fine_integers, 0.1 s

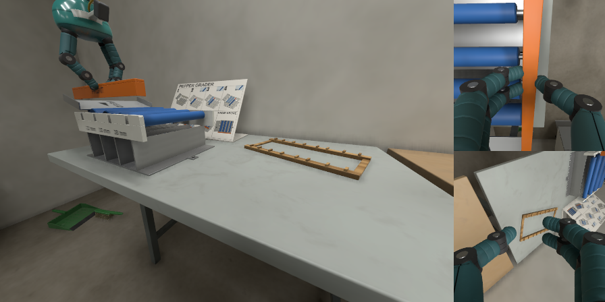R 357 -237 1083, 22 64 -74, 0 75 66, 31, tips 0 -25 145, 12 24 146, -12 23 147. L 316 500 962, 3 -3 -100, -100 -5 -2, 10, tips 0 14 145, 12 -13 147, -12 -13 146. Base. Head 34 17. Camera 168 53 918, 79 54 -30, 56 -83 0
35675,-23650,108320,1168,27505,10280,3113,0,-2464,14542,1152,2384,14630,-1152,2336,14705,31641,50048,96209,22726,-21617,618,1017,0,1428,14463,1151,-1314,14665,-1151,-1286,14612,0,0,0,5980,3039

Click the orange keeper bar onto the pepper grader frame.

35698,-23645,108257,1169,27516,10268,3128,0,-2400,14504,1152,2338,14625,-1151,2368,14713,31071,51760,94208,23288,-21017,56,0,0,-2062,12180,1152,1768,12986,-1151,1611,12928,-3,-11,-3,5970,3052
